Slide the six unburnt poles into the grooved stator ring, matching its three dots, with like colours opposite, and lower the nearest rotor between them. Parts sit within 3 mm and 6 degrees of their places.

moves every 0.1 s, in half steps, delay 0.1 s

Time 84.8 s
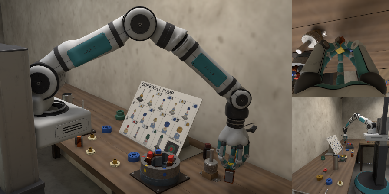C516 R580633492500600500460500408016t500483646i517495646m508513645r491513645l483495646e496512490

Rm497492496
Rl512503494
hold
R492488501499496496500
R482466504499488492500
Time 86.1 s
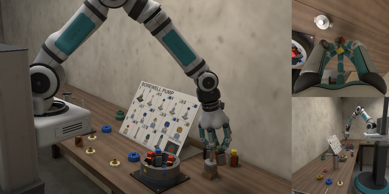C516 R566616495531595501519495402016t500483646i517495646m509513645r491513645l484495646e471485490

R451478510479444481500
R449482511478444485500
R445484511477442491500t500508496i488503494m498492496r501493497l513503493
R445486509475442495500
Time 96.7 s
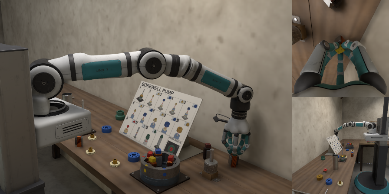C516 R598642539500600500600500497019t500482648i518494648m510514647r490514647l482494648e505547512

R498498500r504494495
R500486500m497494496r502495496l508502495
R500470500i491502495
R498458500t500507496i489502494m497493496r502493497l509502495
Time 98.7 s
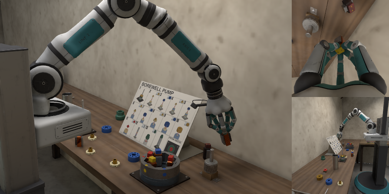C516 R580615531535593509591464519015t500483646i516495646m508513646r491512645l483494646e482496505

R373486482489464493500
R370494481483464510500
R380500479479466527500
R390502478479468537500
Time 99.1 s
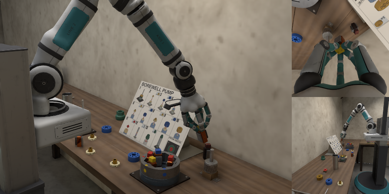C516 R550612527531595509582469548015t500483646i516495646m509512646r491512646l483494646e462481501

R404504476481472541500
R416506475485478540500
R433510479488486532500
R449516482493492521500i487502493m500491496r500492496l512503493
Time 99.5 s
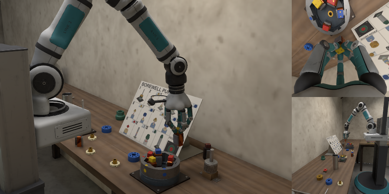C516 R532613522505600501577495563015t500483646i516495646m509512646r491512646l483494646e459479500

R468526488496496513500
R483534492
R494536497
R496532499
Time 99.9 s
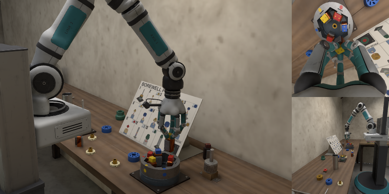C516 R527619520499600499576501565015t500483646i516495646m509512646r491512645l483495646e463481501

R500518498
Rm501491496r499493497
R500500500
hold
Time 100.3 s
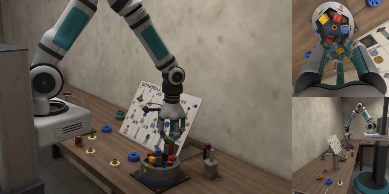C516 R527622520499600499576501565016t500483646i516495646m509512645r491512645l483495646e464482501

hold
R500500498
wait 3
R498504498i487501494m501492497r499493498l513502493
R498510498502502498500
R498514498
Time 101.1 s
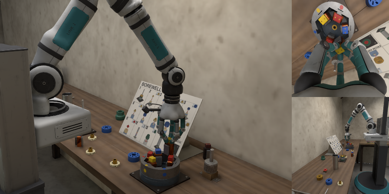C516 R527623520500600500577500564016t500483646i516494646m509512646r491512645l483494646e465482501

R498514498500502500500
R498516498
R500516500
R500516500
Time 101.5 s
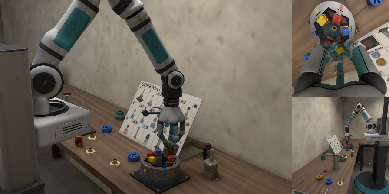C516 R527626520500600500577500563016t500483646i516494646m509512646r491512646l483494646e467484502

R500514500
hold
R498504498
hold
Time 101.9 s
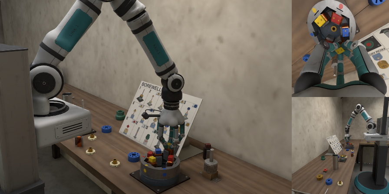C516 R527628520500600500577500564016t500483646i516494646m509512646r491512646l483494646e468484502

Rt500510495i487502493l513501493
hold
R500510500
R500520500
R500528500
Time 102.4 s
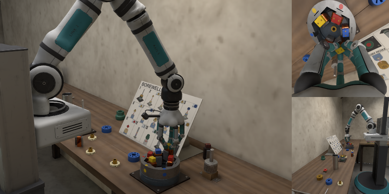C516 R526629520500600500577500563016t500483646i516494646m509512646r491512646l483494646e469485503

R500530498
R500528498
R500520498
hold
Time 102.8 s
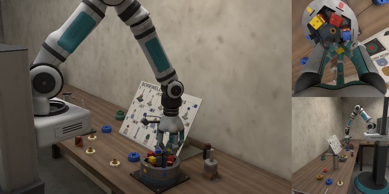C516 R527635520500600500577500564016t500483646i516494646m509512646r491512646l483494646e473488504

Rm500493497l512500494
R498504498
hold
Rt500508496i490501495m500495498r499496498l509500495
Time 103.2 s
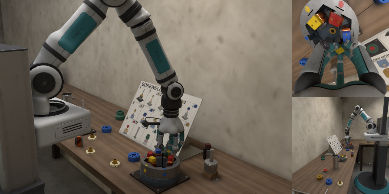C516 R527636520500600500577500564016t500483646i516494646m509512646r491512646l484494646e473488504

Rt500503499i497500499m500498500r500498500l503500499
R498502498t500499500i501500500m501500500r499500500l499500500
Rm501500500r499500500
Rt500499500m501501500r499501500l499499500
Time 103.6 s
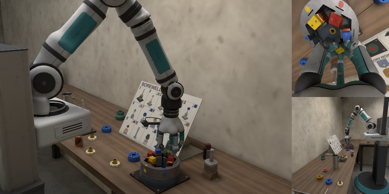C516 R527636520500600500577500563019t500481647i518495647m510514646r491514646l482495646e473488504

Ri501499500r499501500l499499500
Rt500497500i503498500m502502500r498502500l497498500
Rt500496500i505497500m503503500r497503500l495497500
R498498498t500500499i503498500m501500500r499500500l497498500
R496482501t500498500i506497501m502503500r498503500l493496501
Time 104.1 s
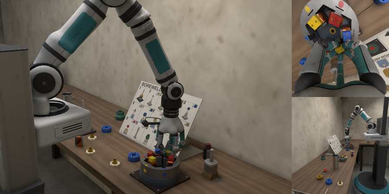C516 R527635520500600500577500563025t500478647i519494646m512516646r489516646l481494645e473488504

R493466505502500498500t500497500i507497501m502504500r497504500l492496501
R484462514503502496500i505498500l495498501
R471466526505502491500t500498500i501500500r498503501l499501501
R453474542508506485500m501502501l501501501
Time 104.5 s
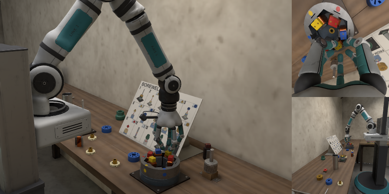C516 R523628523503600502578496563032t500476647i525491646m514519646r486520646l474491646e465483503

R437480557511510478500l502501500
R420484571517514478500
R412488580521518479500
R404494583521520489500
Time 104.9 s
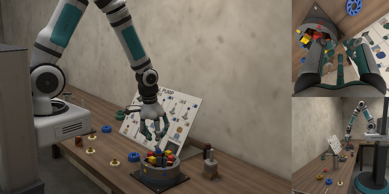C516 R508624538520597511582477553034t500475647i524492646m514520647r486520647l476492647e450476505

R400498586516522502500
R396504586511522511500
R394512582508522515500
R389518575506522517500
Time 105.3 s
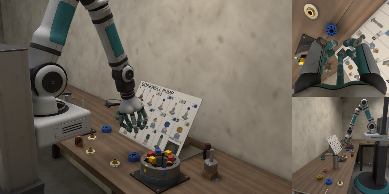C516 R487624556518597517590477537034t500475647i524492646m514520647r486520647l476492647e442475510

R384520568505522520500
R379520560502522518500
R376520552500524518500
R375518545498524516500
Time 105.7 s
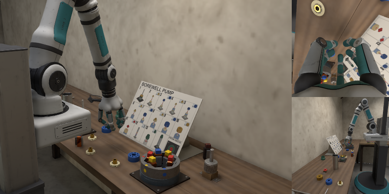C516 R465627568511598516596486523034t500475647i524492646m514520647r486520647l476492647e437475516

R376516540494522515500
R382512536488518514500
R393510530483514512500
R414508523485510508500
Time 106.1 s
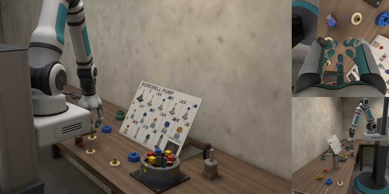C516 R437630576503600507600496508034t500475647i524492646m514520647r486520647l476492647e427478526

R434510517487508506500
R455510512491504505500
R472512506
R488508502
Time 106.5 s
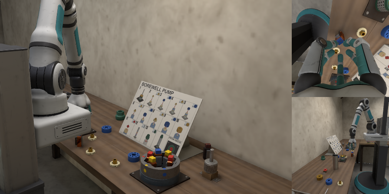C516 R426632579500600500600500504034t500475647i524492646m514520647r486520647l476492647e423480531

hold
R502502500500500500500
hold
hold
R502504498
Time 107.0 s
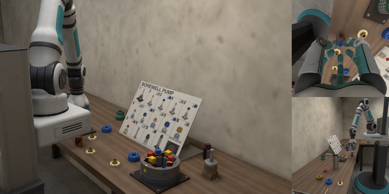C516 R425632579500600500600500504034t500475647i524492646m514520647r486520647l476492647e423480531

R504522499500498502500
R508540499500494502500t500502500i499501500m499498500r501498500l502501500
R506548499t500505500i495502500m497495500r503495500l505502500
R502542498t500505500i492503500l508503500
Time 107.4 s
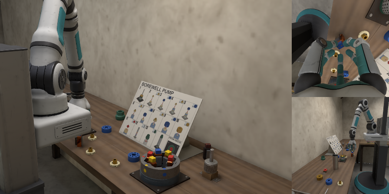C516 R426639579499600500600501507030t500477647i523493647m513519647r487519647l478493647e424484537

R500526498t500505500i493502500m496495500r503495500l505502500
Rt500505500i495501500m496495500r503496500l505502500
Rt500502499i498500499m499498499r501499499l502500499
Rt500503498i494502497m497496497r503496497l506501497
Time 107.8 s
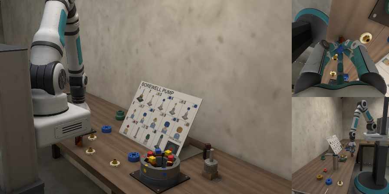C516 R426642579500600500600500507019t500482647i518494647m510514647r490514647l483495647e424486540

Rt500506496i489503494m495493494r505493495l510503494
R502500498t500505497i491503495m496494496r504494496l509502495
R502486498m498495497r502495497
R500472498r502496498
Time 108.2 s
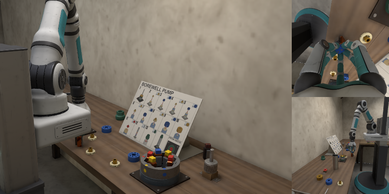C516 R426641579500600500600500507016t500483646i517495646m508513645r491513645l484495646e424485539

R500460498r501496498
R500454498
R502468500t500505497i490502495m498494497r502495497l509502495
Rt500506497i489502494m498493497r503494497l511502494
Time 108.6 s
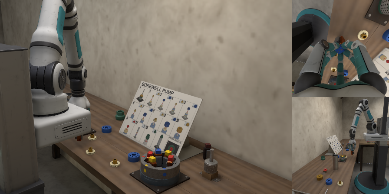C516 R426633579500600501600500507016t500483646i517495646m508513645r491513645l484495646e423481532

Rt500507496i488503493m497492496r503493496l512503493
R500500498
R502494498m498493496
R513474494504496499500
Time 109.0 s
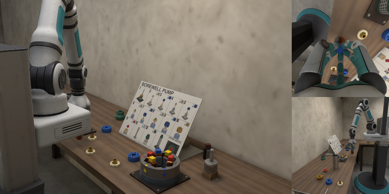C516 R426633579500600500600500507016t500483645i517495646m508512645r491513645l484495646e423480532

R529452490508492499500
R548438482512484496500
R565432475513476494500
R584434465511464493500
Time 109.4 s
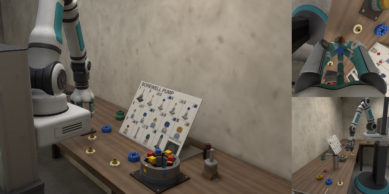C516 R436621576501600508598497518016t500483645i517495646m508512645r491513645l484495646e425474516

R599438457505454491500i487503493r502493497
R608448450499448490500
R612456443494446489500
R613468435494444489500t500507496m499493497r501493497l513502493
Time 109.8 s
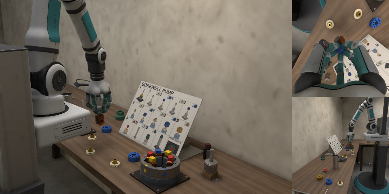C516 R458609566504599511585491552016t500483645i517495646m508512645r491513645l484495646e426470500

R612478429494442487500
R609488421494442487500
R606496416492444487500
R604504412492444485500
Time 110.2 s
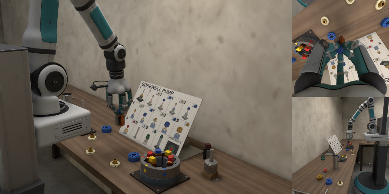C516 R481606550508599510555487582016t500483645i517495646m508512645r491513645l484495646e427469495

R599508408492444483500
R594512403490444485500
R590516400488446487500
R584520400485448494500
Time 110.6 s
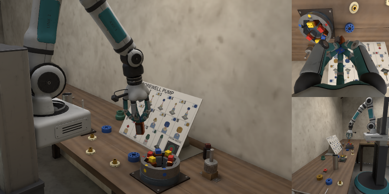C516 R501608530513599509517489598016t500483645i517495646m508512645r491513645l484495646e433470494

R578520401482452504500t500508496i486502492m500493497
R571518408483460512500
R560518418488470518500
R544522434492482515500
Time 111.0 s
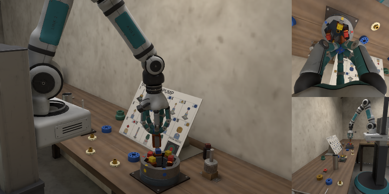C516 R516611510504600502487498599016t500483645i517495646m509512645r491513645l484495646e447473494

R532526451493492511500r500494498
R518532471495496505500
R508536487498498502500
R501536496
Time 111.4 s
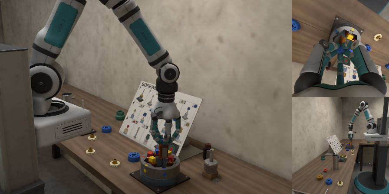C516 R520617503498600500483500598016t500483645i517495646m509512645r491513645l484495646e457477493

R500530498m501494498
R500518500
hold
R500502500
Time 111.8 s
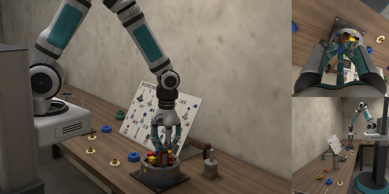C516 R520622503498600500483500599016t500483645i517495646m509512645r491513645l484495646e460479494

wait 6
R496502501502502498500
R496506499506504497500
R496512499
R498516498
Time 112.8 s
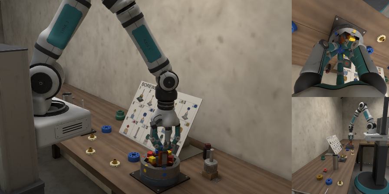C516 R520623503500600502485498599016t500483645i517495646m509512645r491513645l484495646e460479493

R498516500
R498514500
R500516500
R500516498
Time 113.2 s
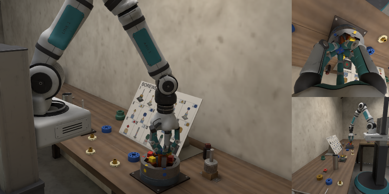C516 R520626503500600502485498599016t500483645i517495646m509512645r491513645l484495646e463480494

Rm500494498r499494498l514502492
R498502500
hold
hold
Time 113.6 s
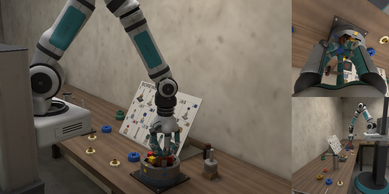C516 R520628503500600502485498599016t500483645i517495646m509512646r491513645l484495646e464481494

R500510498
R500520498
R500528500
R500530500
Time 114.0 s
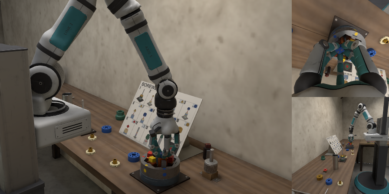C516 R520630503500600502484498599016t500483645i517495646m509512646r491513645l484495646e467482494

R498528500
R498520498
R500510500
R500504500
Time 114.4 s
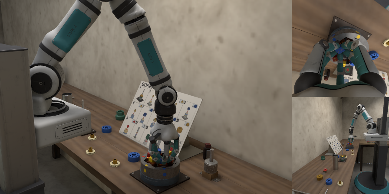C516 R520635503500600502484498599016t500483645i517495646m509512646r491513645l484495646e470485495

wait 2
Rt500504498i493501496m500497499r500497499l507501496
Rt500499500i499500500m500499500r500499500l501500500
Ri501500500m501500500r499500500l499500500
R500500498m501501500r499501500
Rt500500499
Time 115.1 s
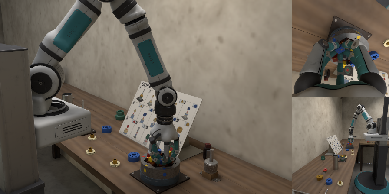C516 R520635503500600502484498599019t500481646i519494646m509513646r490514646l482495646e470485495

Rt500499500i501499500m501501500r499501500l499499500
Rt500497500i503499500m502503500r497503500l497499500
R500498500t500498500i501499500m501501500r498501500l498499500
R500482500t500496500i503499500m503504500r497504500l496499500
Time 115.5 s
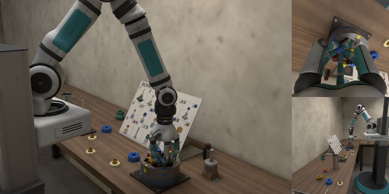C516 R520635503500600502485498599024t500479646i520494646m511516646r488516646l480494646e470485495

R504466501500500498500i503499500m503504500l496499500
R515462504499500494500t500497501i503499500m503504500r498503500l497499500
R527468509501500490500r498502501
R544474512501500480500
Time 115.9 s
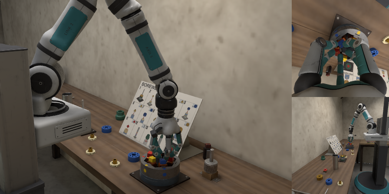C516 R522628504503600502484498599032t500476646i523493646m513519646r486519646l477493646e466482494

R561478516503500473500
R575480520502500471500r500501500
R588480523503500473500l499499500
R596482524500500488500
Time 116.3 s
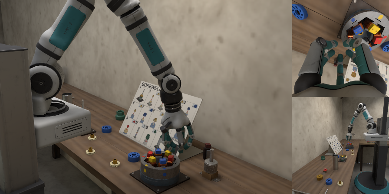C516 R539623508523597504484500599033t500475646i524493646m514520646r485520646l477493646e464481495

R602484525499500504500
R598488526496500519500
R584490523495500527500
R567492518495500527500
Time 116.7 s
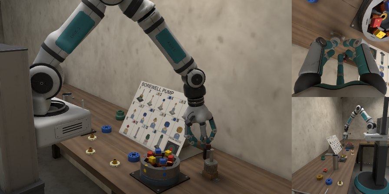C516 R559620513512599501484501599034t500475646i524493646m514520646r486520646l476492646e477490498

R552496513497500523500
R538502509498500514500
R523508505499500506500
R508506501500500502500
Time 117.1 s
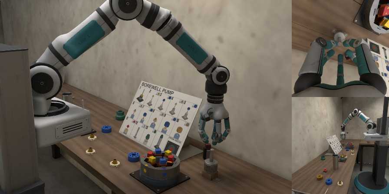C516 R568620516500600499484501599034t500475646i524493646m514520646r486520646l476492646e485499500

hold
hold
R500504500
R502516500
R502530500t500502500i499500500m500499500r501499500l501500500
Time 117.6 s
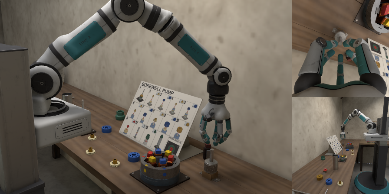C516 R568620516500600500484500599034t500475646i524493646m514520646r486520646l476492646e486500500

R502542500t500501500
R500548498t500505498i493502497m496494497r504494497l507502497
R498542498t500502500i498501500m499499500r501498500l502501500
R498532498t500505501i496501501m498497501r502496501l504501501
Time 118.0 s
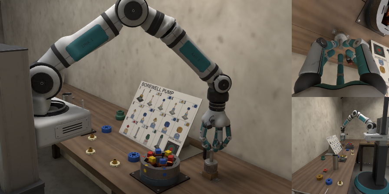C516 R568629516500600500484500599027t500478646i520494645m512517645r488517645l479493645e490505501

R498518500t500507501i495502502m497496502r503495502l505502502
Rt500505501i491503501m495492501r503497501l509503501
Rt500505500i495502500m497496500r504495500l505502500
Rt500505499i496501499m497495499r504495499l506502499
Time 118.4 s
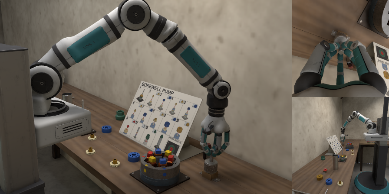C516 R568632516500600500484500599018t500484647i516495648m510514647r490514647l483495647e491506501

Rt500506499i499500499m499498499r504495499l506502499
R500500500502500500500t500501499m499499499r501499499
Rt500505497i491503496m495494496r504494496l506502497
Rt500510494i484505491m490487491r508487491l512504492
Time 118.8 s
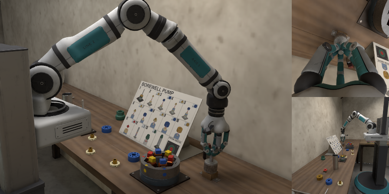C516 R568632516500600500484500599013t500486647i515495648m509512647r492511647l488496648e491506501

Rt500512493i482506489m489486489r509486490l514504490
R498498498t500511494i484506490m490486491
R498486498m491486491
R500470500t500511494i484506490r510487491
